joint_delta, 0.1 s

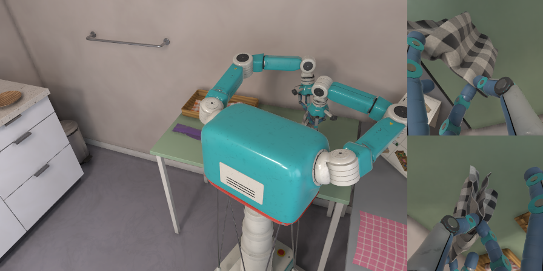R joints 91 35 -62 112 87 -95 -19, 393 -38 222, 18 8 -98, -40 92 0, 0, tips 0 -2 123, 75 0 122, 0 8 124, -75 0 122. L joints 100 36 -79 79 114 -83 3, 477 43 224, -12 -19 -97, -51 85 -10, 0, tips 0 6 123, 75 0 122, 0 -7 123, -76 0 122. Torso joints 420. Base. Camera -736 -462 1095, 55 56 -62, 66 -75 -9

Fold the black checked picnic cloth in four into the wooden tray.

R505501503484504499450500t500522484i501500500m500468475r500500500 L504520500523494512543500t500478484i500500500m500531474r500500500 B500500500
